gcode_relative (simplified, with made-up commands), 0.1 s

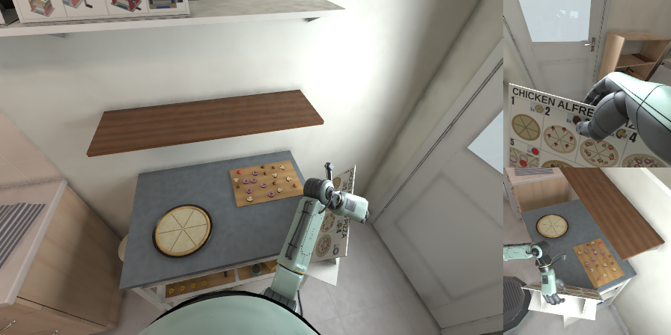R 465 -489 245, 39 -31 -87, -62 -79 0, 38, tips 20 26 149, 27 84 150, 5 83 150, -16 83 145. Base. Head -15 47. Camera 107 -21 951, 66 -18 -73, -26 -97 0

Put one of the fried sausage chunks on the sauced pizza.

G91 G1 X0.0 Y0.0 Z0.0 A0.0 B0.0 C0.0 S36.1
